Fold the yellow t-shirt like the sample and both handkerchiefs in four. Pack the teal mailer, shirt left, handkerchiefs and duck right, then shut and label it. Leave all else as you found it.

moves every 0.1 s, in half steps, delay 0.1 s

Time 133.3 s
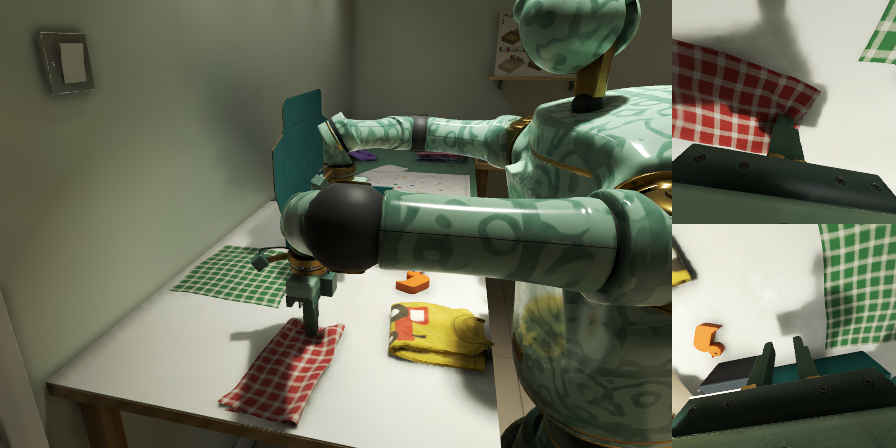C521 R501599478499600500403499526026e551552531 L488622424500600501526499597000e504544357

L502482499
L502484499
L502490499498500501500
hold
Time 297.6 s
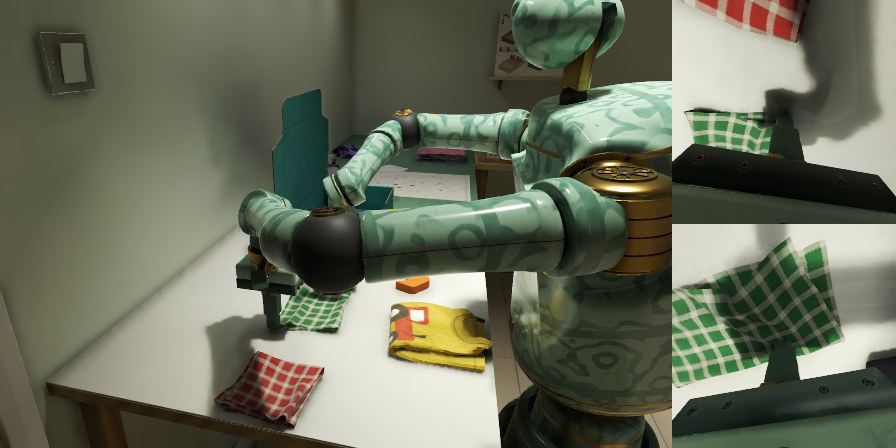C521 R504623464500600500525500597000e541549524 L471623429500600501403500525000e500554364

L502502496500498500500
hold
L502502499
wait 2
L502490499497500500514
L504480499
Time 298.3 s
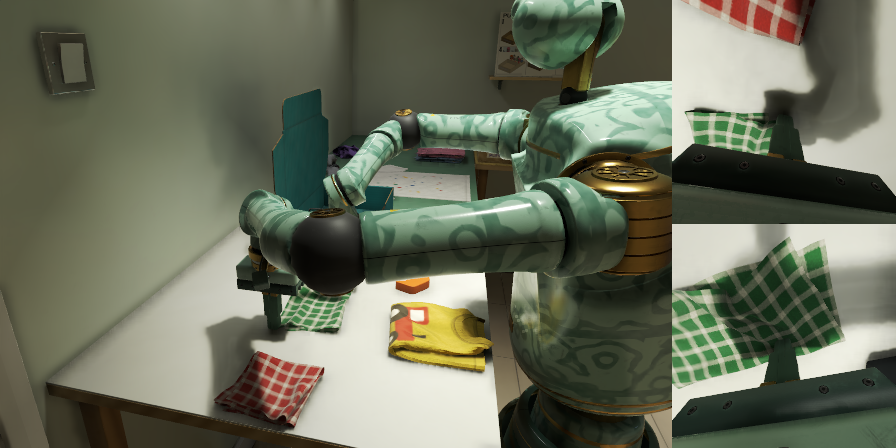C521 R504623464500600500525500597000e541549524 L471622429500600500403500525007e500554363

L510476503500500503500
L516482505501500504508
L519492508
L519502508
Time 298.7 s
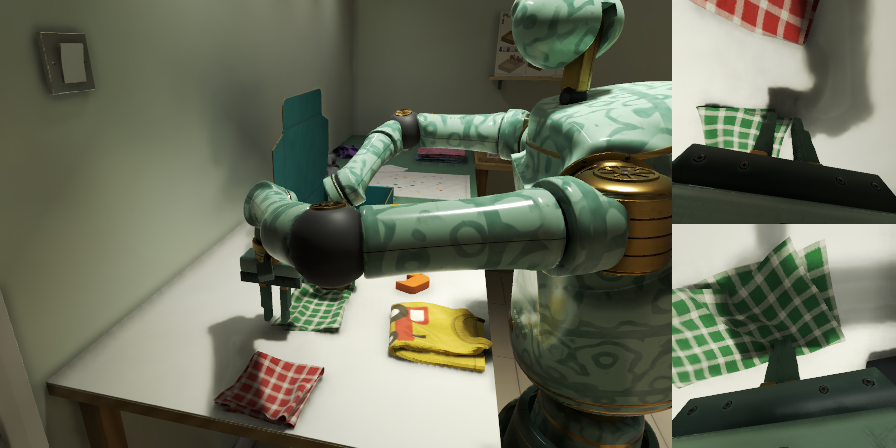C521 R504623464500600500525500597000e541549524 L473619429498600500403498525022e500552363

L515504506
hold
hold
hold
